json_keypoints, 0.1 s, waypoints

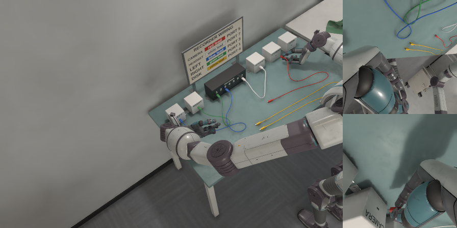R 729 -289 64, 79 56 -24, -31 3 -95, 0, tips 25 44 153, 24 69 156, 9 56 79. L 537 425 215, -49 -77 41, 18 37 91, 11, tips 21 -36 153, 23 -80 155, 9 -54 93. Base. Camera -248 924 1560, 58 -21 -79, -55 -81 -19
{"right": {"points": [633.8, -356.1, 92.3, 731.8, -288.8, 73.2, 725.7, -288.3, 54.2], "thumb": [24.7, 44.0, 153.2], "index": [24.4, 68.6, 155.5], "middle": [9.0, 55.8, 78.5]}, "left": {"points": [596.1, 517.5, 166.0, 540.2, 431.0, 229.6, 534.6, 419.5, 201.3], "thumb": [21.0, -35.6, 153.5], "index": [23.3, -80.0, 155.1], "middle": [8.8, -54.1, 92.7]}, "base": [0.0, 0.0, 0.000]}

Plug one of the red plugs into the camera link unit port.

{"right": {"points": [636.2, -356.2, 91.4, 733.8, -288.3, 72.3, 727.9, -288.1, 53.2], "thumb": [25.6, 51.2, 151.0], "index": [25.5, 61.8, 153.5], "middle": [9.0, 55.8, 79.5]}, "left": {"points": [595.7, 517.4, 165.5, 540.0, 431.0, 229.2, 534.4, 419.5, 201.3], "thumb": [21.3, -36.1, 153.4], "middle": [8.8, -54.0, 92.4]}, "base": [0.1, 0.1, 0.000]}
